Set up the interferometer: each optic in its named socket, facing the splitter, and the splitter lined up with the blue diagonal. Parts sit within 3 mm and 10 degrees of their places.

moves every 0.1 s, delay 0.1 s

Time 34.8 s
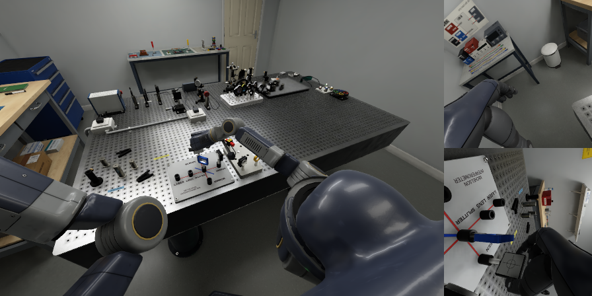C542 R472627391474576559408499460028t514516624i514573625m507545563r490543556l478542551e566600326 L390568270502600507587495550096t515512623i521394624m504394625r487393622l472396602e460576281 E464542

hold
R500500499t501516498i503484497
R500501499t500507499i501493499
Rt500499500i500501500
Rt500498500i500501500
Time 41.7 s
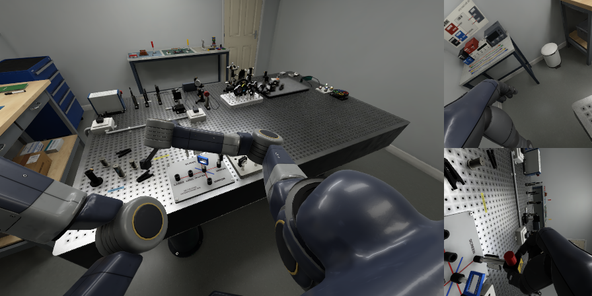C542 R461603371548577541435500576012t516527624i515565625m507545563r490543556l478542551e532581342 L390568270502600507587495550096t515512623i521394624m504394625r487393622l472396602e460576281 E464542

R471518479501521500500
R478525483500514500500
R486531488500508500500t500515496
R494529494500504500500
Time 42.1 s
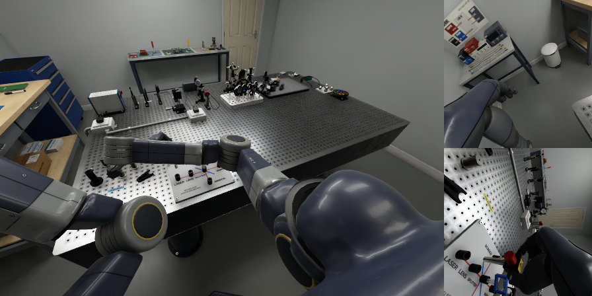C542 R450614362558577527459499591012t516527624i515565625m507545563r490543556l478542551e508584336 L391567270502600507587495550096t515512623i521394624m504394625r487393622l472396602e460575281 E464542

R499522498
R501512499
R501504499
hold
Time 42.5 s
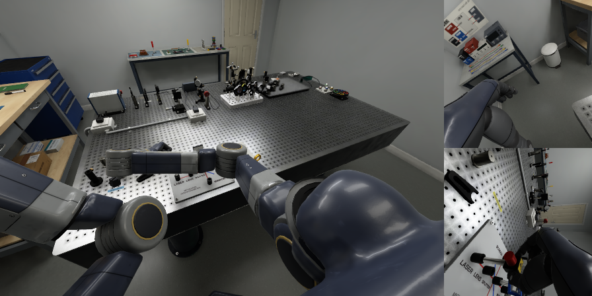C542 R449620362559577526460499592013t515527624i515565625m507545563r490543556l478542551e507587334 L391567270502600507587495550096t515512623i521394624m504394625r487393622l472396602e460575281 E464542

hold
hold
R500501499
R500503499
R500505499
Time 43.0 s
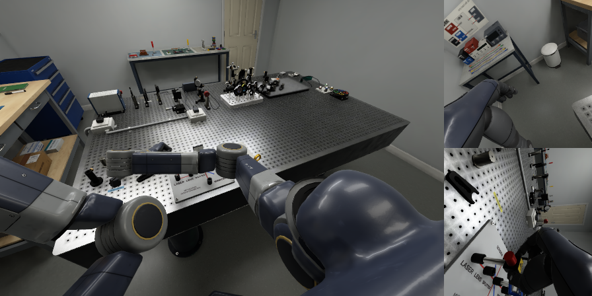C542 R449621362559577526460499592013t515527624i515565625m507545563r490543556l478542551e507587334 L390567270502600507587495550096t515512623i521394624m504394625r487393622l472396602e460575281 E464542

R500505499
R500505498
R500504498
R500504499
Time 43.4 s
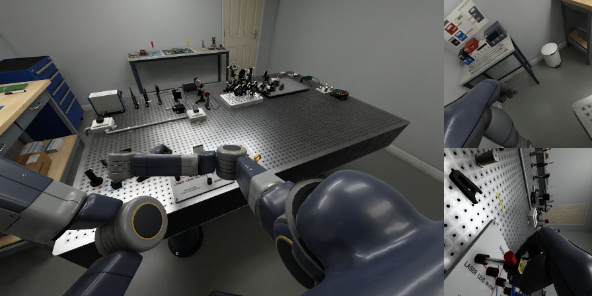C542 R449623362559577526460499592013t515527624i515565625m507545563r490543556l478542551e507589334 L390567270502600507587495550096t515512623i521394624m504394625r487393622l472396602e460575281 E464542

R500505499e500499500
R501505499
R501505499
R500506499
